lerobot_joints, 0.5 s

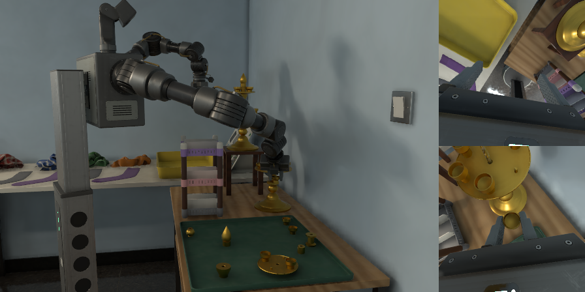R joints 60 60 -80 83 -36 7 62, 604 -387 170, 45 46 -76, 72 -69 0, 31. L joints 124 22 -125 84 -72 33 149, 588 243 438, 0 0 -100, 0 -100 0, 110. Torso joints 846. Base. Camera -354 -1553 545, 50 85 -16, 86 -51 0
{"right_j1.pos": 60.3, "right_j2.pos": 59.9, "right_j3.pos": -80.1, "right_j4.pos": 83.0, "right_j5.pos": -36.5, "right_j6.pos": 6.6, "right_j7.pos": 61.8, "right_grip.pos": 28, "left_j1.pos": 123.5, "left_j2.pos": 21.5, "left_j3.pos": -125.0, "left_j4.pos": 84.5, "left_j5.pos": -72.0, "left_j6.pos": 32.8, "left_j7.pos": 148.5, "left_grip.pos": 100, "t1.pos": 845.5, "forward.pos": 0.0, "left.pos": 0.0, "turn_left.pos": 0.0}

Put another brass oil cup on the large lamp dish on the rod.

{"right_j1.pos": 69.0, "right_j2.pos": 50.1, "right_j3.pos": -78.3, "right_j4.pos": 73.9, "right_j5.pos": -45.1, "right_j6.pos": 5.6, "right_j7.pos": 64.9, "right_grip.pos": 0, "left_j1.pos": 123.6, "left_j2.pos": 21.6, "left_j3.pos": -124.9, "left_j4.pos": 84.7, "left_j5.pos": -72.0, "left_j6.pos": 32.8, "left_j7.pos": 148.7, "left_grip.pos": 100, "t1.pos": 845.4, "forward.pos": 0.0, "left.pos": 0.0, "turn_left.pos": 0.0}
